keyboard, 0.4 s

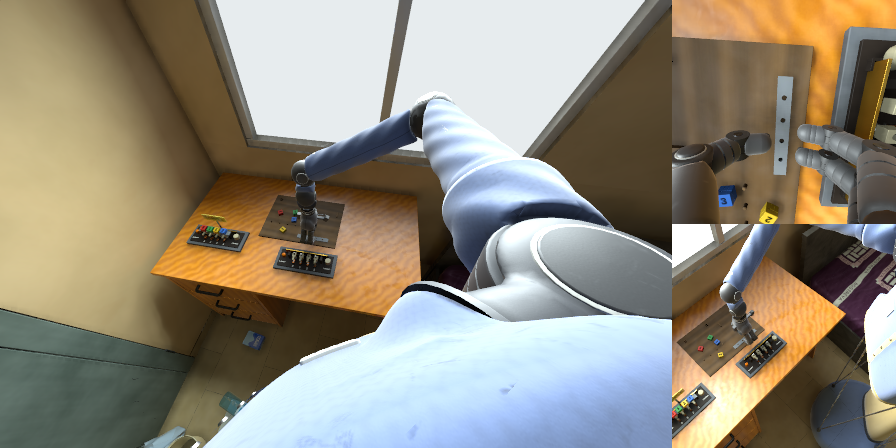R -115 873 590, -1 100 0, -19 0 -98, 28, tips 0 -26 159, 15 25 160, -15 25 160. Base. Head -30 53. Camera 1666, 0 80 60, 100 0 0

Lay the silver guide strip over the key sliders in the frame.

> d1 f21 k1 x1
